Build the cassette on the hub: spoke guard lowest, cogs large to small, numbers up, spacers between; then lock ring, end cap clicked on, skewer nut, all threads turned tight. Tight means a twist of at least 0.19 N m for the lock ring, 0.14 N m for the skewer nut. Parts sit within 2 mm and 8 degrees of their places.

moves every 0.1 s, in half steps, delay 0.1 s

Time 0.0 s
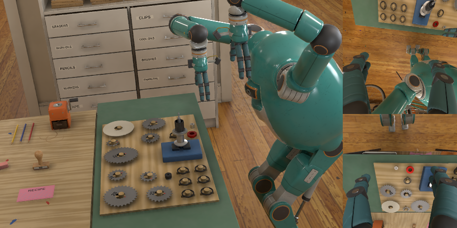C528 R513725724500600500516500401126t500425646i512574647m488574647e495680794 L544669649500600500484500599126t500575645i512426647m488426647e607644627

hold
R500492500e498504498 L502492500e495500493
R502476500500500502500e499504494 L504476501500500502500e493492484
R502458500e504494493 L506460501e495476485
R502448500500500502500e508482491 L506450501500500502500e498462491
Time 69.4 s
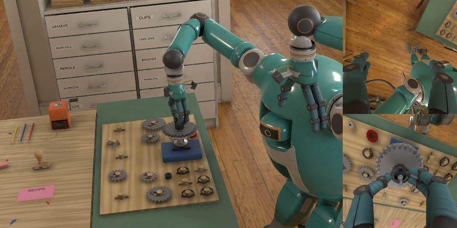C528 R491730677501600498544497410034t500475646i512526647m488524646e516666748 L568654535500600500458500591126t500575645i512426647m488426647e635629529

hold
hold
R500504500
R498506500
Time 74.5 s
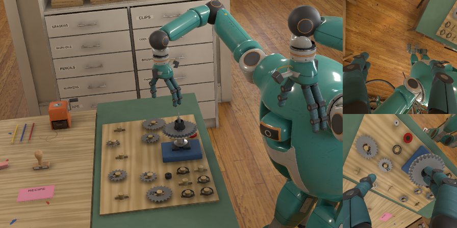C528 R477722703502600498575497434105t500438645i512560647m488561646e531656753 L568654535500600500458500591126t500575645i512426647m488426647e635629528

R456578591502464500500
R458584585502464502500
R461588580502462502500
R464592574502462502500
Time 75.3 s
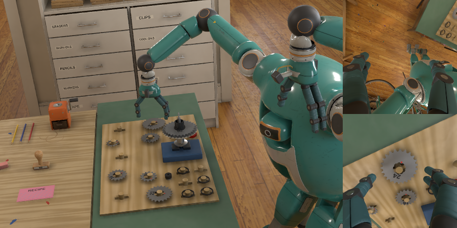C528 R462757735502600500597498477105t500438645i512560647m488561646e524663753 L568654535500600500458500591126t500575645i512426647m488426647e635629528

R500522500
R500510498
hold
hold
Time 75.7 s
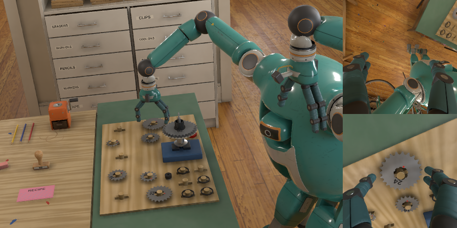C528 R461761736502600499597498477105t500438645i512560647m488561646e522665752 L568654535500600500458500591126t500575645i512426647m488426647e635629528

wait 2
R502504498502502500500
R503510496502504500500
R503512496
R502514498
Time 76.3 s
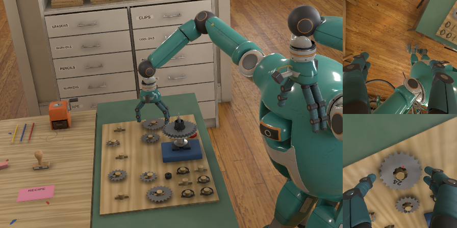C528 R462762735501600500597499476105t500438645i512560647m488561646e522666752 L568654535500600500458500591126t500575645i512426647m488426647e635629529

R502512500
R500510500
hold
hold
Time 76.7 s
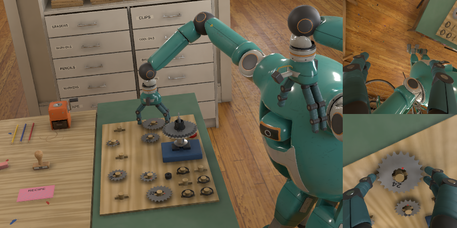C528 R462765735501600500597499476105t500438645i512560647m488561646e521667752 L568654535500600500458500591126t500575645i512426647m488426647e635629529

Rt500504500i500496500m500496500
Rt500505501i500497501m500496501
Rt500503500i500497500m500497500
Rt500502500m500498500
Rt500505500i500496500m500496500
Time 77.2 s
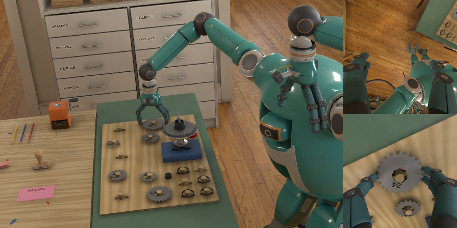C528 R462765735501600500597499476098t500442646i512557647m488557647e521667752 L568654535500600500458500591126t500575645i512426647m488426647e635629529

Rt500499500i500499500m500499500
Rt500503500i500496500m500496500
Rt500506501i500493501m500493501
Rt500507501
Rt500507500i500493500m500493500
Rt500507500
hold
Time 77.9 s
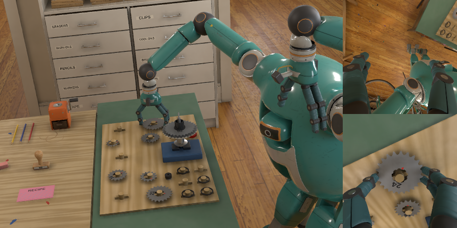C528 R462765735501600500597499476091t500445646i512553647m488553647e521667752 L568654535500600500458500591126t500575645i512426647m488426647e635629529

Rt500508500i500495500
R500498500
R500484500
R500464498
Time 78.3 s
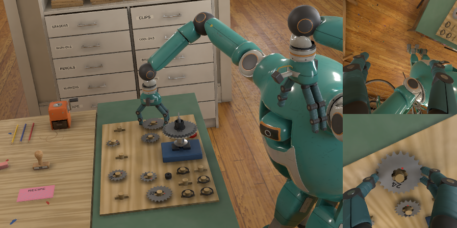C528 R462765735501600500597499476090t500445646i512553647m488552647e521667752 L568654535500600500458500591126t500575645i512426647m488426647e635629529

R504434491498494500500
R511408478498486500500
R522398455500478500500
R530402437500474498500
